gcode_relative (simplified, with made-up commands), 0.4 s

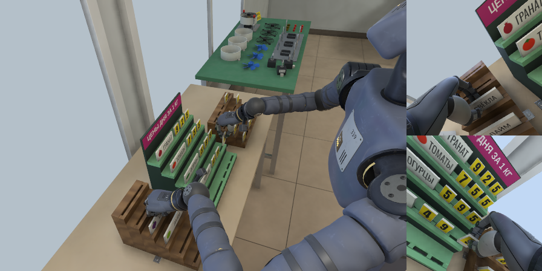R 492 -338 936, 11 -14 -98, 99 -11 12, 1, tips 15 38 124, 24 53 126, 7 54 125, -10 42 56, -22 42 51. L 630 102 953, 24 -4 -97, -96 13 -24, 19, tips 15 -30 125, 23 -63 126, 7 -63 125, -10 -40 66, -22 -39 59. Base. Camera 333 587 1729, 20 -74 -64, -97 -23 -4

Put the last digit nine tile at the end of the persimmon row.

T1 G91 G1 X7.2 Y14.4 Z-9.8 A0.1 B0.6 C-0.1 S0.0
T2 G91 G1 X0.0 Y0.0 Z0.0 A0.0 B0.0 C0.0 S19.1
